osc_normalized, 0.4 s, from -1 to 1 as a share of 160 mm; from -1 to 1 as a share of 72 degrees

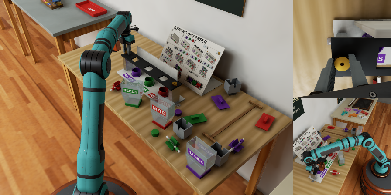R 667 646 139, 0 0 -100, 28 -96 0, 25. Base. Camera -52 -683 1000, 41 65 -64, 83 -56 -4

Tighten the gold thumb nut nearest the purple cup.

[0.000, 0.000, 0.000, -0.001, -0.001, -0.669, 1.00, 0.000, 0.000, 0.000]
